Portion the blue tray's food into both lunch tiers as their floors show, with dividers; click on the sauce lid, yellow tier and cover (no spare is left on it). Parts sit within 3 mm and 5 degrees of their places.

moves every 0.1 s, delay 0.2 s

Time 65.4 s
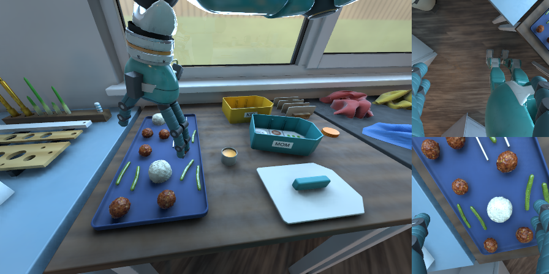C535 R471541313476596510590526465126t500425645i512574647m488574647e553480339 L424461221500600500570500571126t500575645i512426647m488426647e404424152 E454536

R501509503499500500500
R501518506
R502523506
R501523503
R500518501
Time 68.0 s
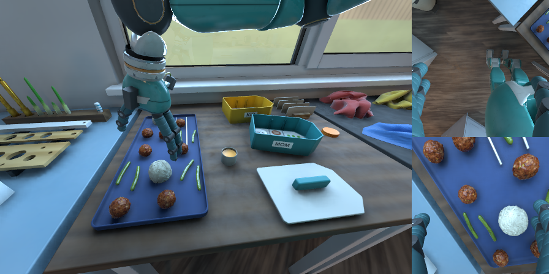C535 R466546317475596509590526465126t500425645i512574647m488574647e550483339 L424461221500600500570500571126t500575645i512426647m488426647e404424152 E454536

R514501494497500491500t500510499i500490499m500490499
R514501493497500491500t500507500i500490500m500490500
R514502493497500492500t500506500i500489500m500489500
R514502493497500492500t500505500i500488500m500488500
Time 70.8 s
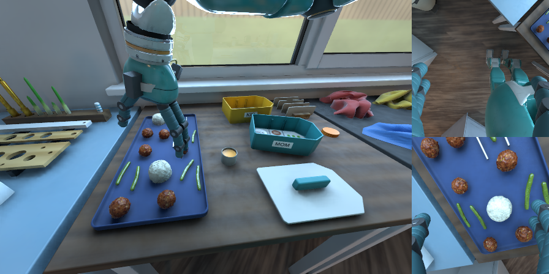C535 R471541313476597509590526466126t500425645i512573647m488573647e552480339 L424461221500600500570500571126t500575645i512426647m488426647e404424152 E454536

R502519507
R503524506
R502523503
R500518502
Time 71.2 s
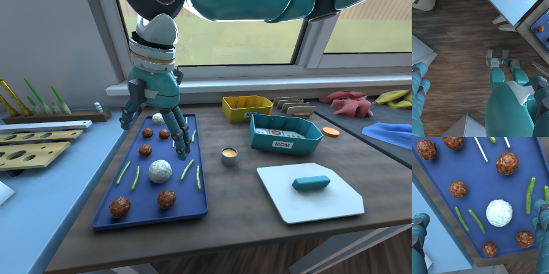C535 R472545314476597509590526466126t500425645i512574647m488574647e554482339 L424461221500600500570500571126t500575645i512426647m488426647e404424152 E454536

R500513501
R500509500
R500507500
R497504501
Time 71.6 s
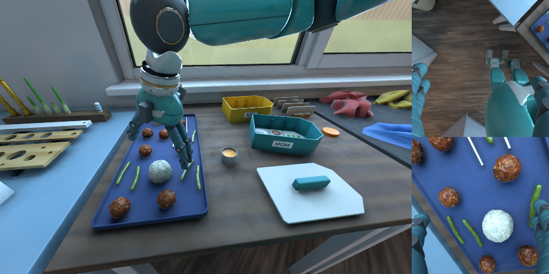C535 R472553315476597509590526466126t500425645i512574647m488574647e554486338 L424461221500600500570500571126t500575645i512426647m488426647e404424152 E454536

R493501502
R491499503
R490500504
R490500504
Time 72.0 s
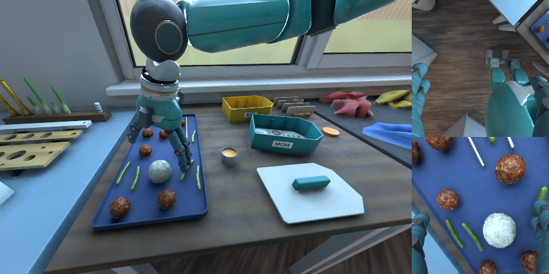C535 R471555316476597509590526466126t500425645i512574647m488574647e553487338 L424461221500600500570500571126t500575645i512426647m488426647e404424152 E454536

R491500503
R495499502
hold
hold
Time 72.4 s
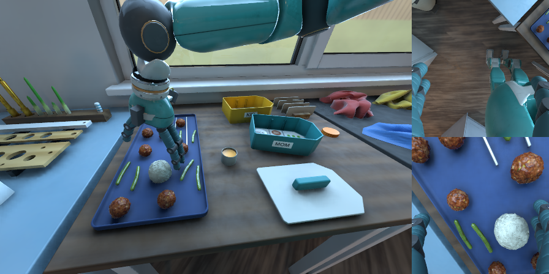C535 R467555317476597509590526466126t500425645i512574647m488574647e550488338 L424461221500600500570500571126t500575645i512426647m488426647e404424152 E454536

hold
R500497500
R500492500
R500485500
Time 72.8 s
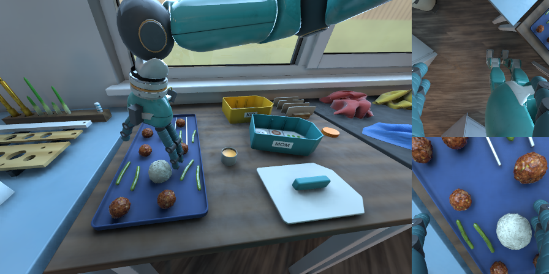C535 R466555317476597509590526466126t500425645i512574647m488574647e549488338 L424461221500600500570500571126t500575645i512426647m488426647e404424152 E454536

R500480500
R500476500
R501477499t500505500i500496500m500495500
R506486498498501497500t500512500i500488500m500488500
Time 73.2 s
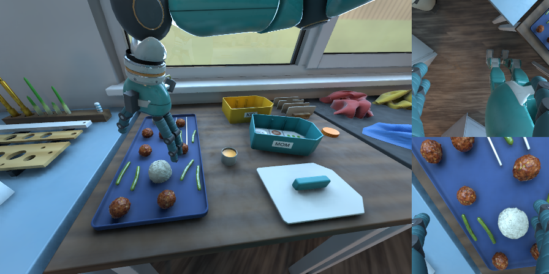C535 R466548317476597509590526466126t500425645i512574647m488574647e550484338 L424461221500600500570500571126t500575645i512426647m488426647e404424152 E454536

R512496496497501493500t500512500
R514501496497500491500t500510499i500490499m500490499
R514501495497499491500t500507499i500490499m500490499
R515501495497500492500t500506500i500489500m500489500
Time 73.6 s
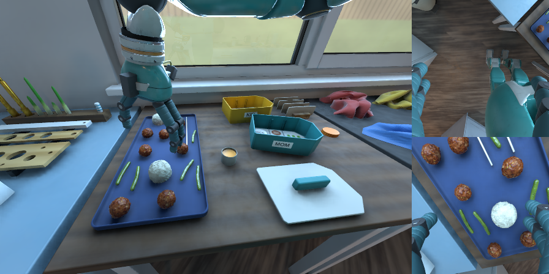C535 R470543316482598507591519464110t500436646i512563647m488563647e550481339 L424461221500600500570500571126t500575645i512426647m488426647e404424152 E454536

R515502495497500492500t500505500i500488500m500488500
R515502495496500491500t500506500i500488499m500488499
R514502495497500491500t500507500i500488495m500488495
R513504496497500491500t500508500i500488490m500488490
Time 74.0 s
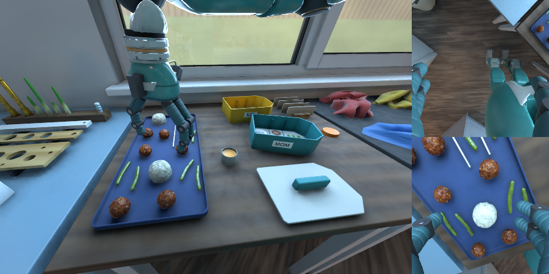C535 R477544314495600502593506464090t500443645i512550647m488550647e549480339 L424461221500600500570500571126t500575645i512426647m488426647e404424152 E454536

R511507496497500492500t500508500i500487485m500487485
R508511497497500493500t500509496i500489488m500489488
R505513498498500494500t500509493i500489493m500490493
R503509500t500509490i500490498m500490498
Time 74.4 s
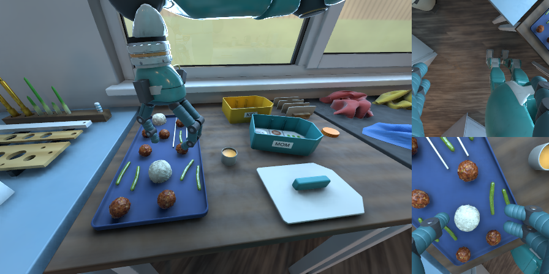C535 R482546312507600497593492464064t500452645i512534635m488533635e548480339 L424461221500600500570500571126t500575645i512426647m488426647e404424152 E454536

Rt500513487i500488499m500488499
R500500500500500500500t500511490i500493500m500490500
Rt500509494i500495500m500495500
Rt500506498i500496500m500497500
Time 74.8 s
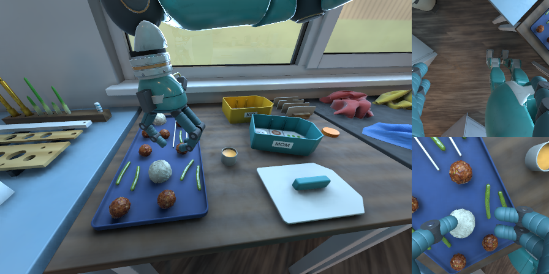C535 R483549312511599496593488464038t500467633i512521630m488521631e547482339 L424461221500600500570500571126t500575645i512426647m488426647e404424152 E454536

Rt500505500m500498500
R501502500499500499500t500508500
R507512501498500495500
R513523502497500492500t500506500e498507498
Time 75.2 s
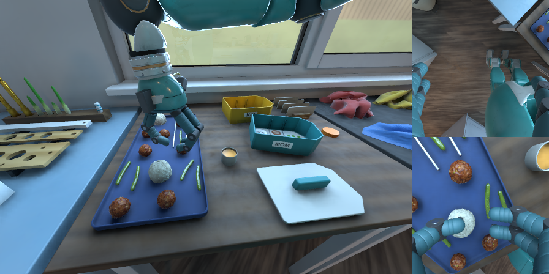C535 R483549311512599495593488464026t500475629i512517630m488517631e546482339 L424461221500600500570500571126t500575645i512426647m488426647e404424152 E454536

R513529502498500493500t500499500
R509529501499500495500t500501499i500498499m500498499
R504525500499500497500t500502500i500500501m500501500
R501516500t500503499i500499499m500499499
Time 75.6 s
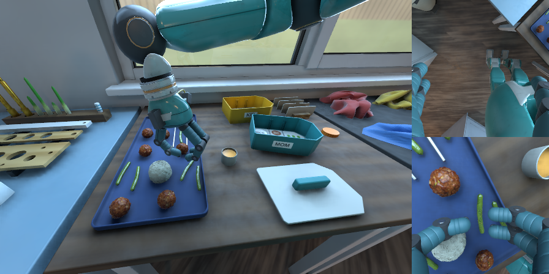C535 R488559312521597492591478465020t500480629i512516630m488516631e546485338 L424461221500600500570500571126t500575645i512426647m488426647e404424152 E454536

R500508500t500504499i500498499m500498499
Rt500501500i500501500m500500501
Rt500500501m500501501
Rt500504501i500496501m500496501
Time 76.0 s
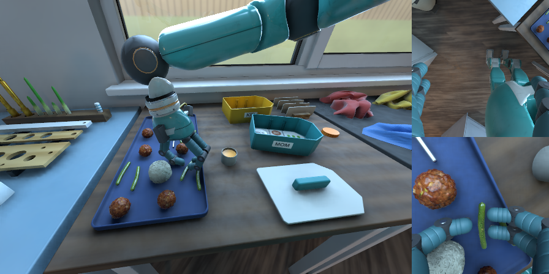C535 R489565312523597491591476465015t500483628i512515630m488515630e545489337 L424461221500600500570500571126t500575645i512426647m488426647e404424152 E454536

Ri500496501m500495500
Rt500505500i500495500
Rt500504500i500495500m500495500
Rt500504500i500495500m500495500
Ri500495500m500495500
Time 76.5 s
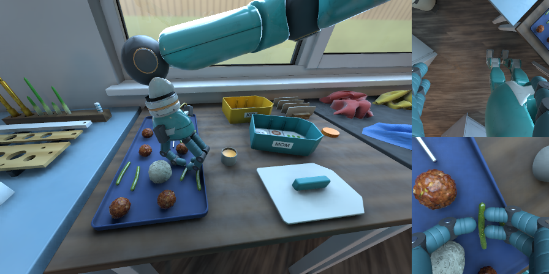C535 R489565312523597491591476465008t500487629i512512631m488511631e545489337 L424461221500600500570500571126t500575645i512426647m488426647e404424152 E454536

Rt500504500i500495500m500495500
Rt500501499i500499499m500499499
Rt500502497i500498497m500497497
Ri500498497
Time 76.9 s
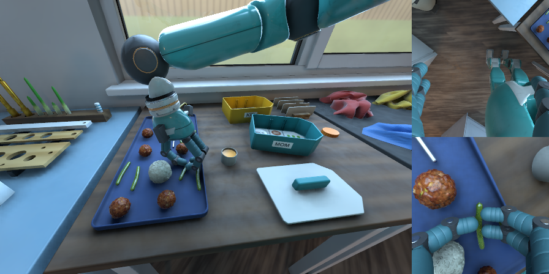C535 R489565312523597491591476465003t500489631i512508632m488508632e545489337 L424461221500600500570500571126t500575645i512426647m488426647e404424152 E454536

R500500500t500504497i500496498m500496498
R500497500t500505498i500497500
R500494500
R500491500
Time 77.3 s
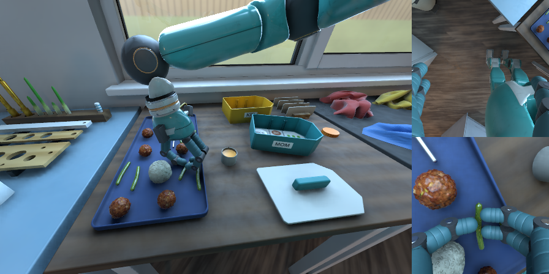C535 R489565312523597491591476465002t500488629i512508630m488508630e545489337 L424461221500600500570500571126t500575645i512426647m488426647e404424152 E454536

R500489500t500501500i500498500
R500486500t500501500i500498499m500499500
R500486500
R500491500m500498500
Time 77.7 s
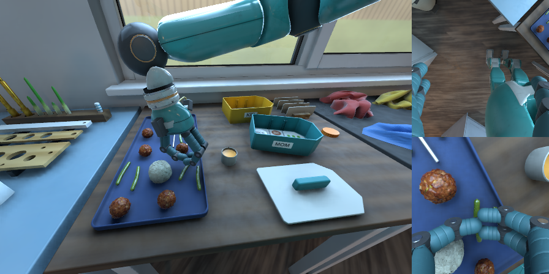C535 R489561312523597491591476465000t500493628i512505630m488505629e545487337 L424461221500600500570500571126t500575645i512426647m488426647e404424152 E454536

Rt500501500
hold
R500500500i500499500
Rt500499500i500501500m500501500
Rt500494501i500506501m500507501
Rt500490502i500511501m500512501
Rt500490501i500512501m500512501
